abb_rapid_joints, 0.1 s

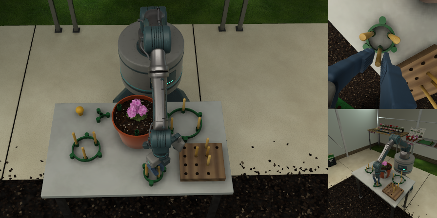R joints 21 53 78 0 49 -36, 643 -236 87, -1 0 -100, -26 97 0, 19. Torso joints 28. Base. Camera 1368 -579 1657, -52 25 -82, 41 91 2
MoveAbsJ [21.1,52.5,78.4,-0.1,49.2,-36.2], vmax, fine, tool0;
g_MoveTo 19.2;
Set_torso [27.7];
Set_base [0.0,0.0,0.0];

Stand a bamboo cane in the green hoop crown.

MoveAbsJ [20.9,50.1,78.5,-0.1,51.5,-36.0], vmax, fine, tool0;
Set_base [-0.1,-0.2,0.0];
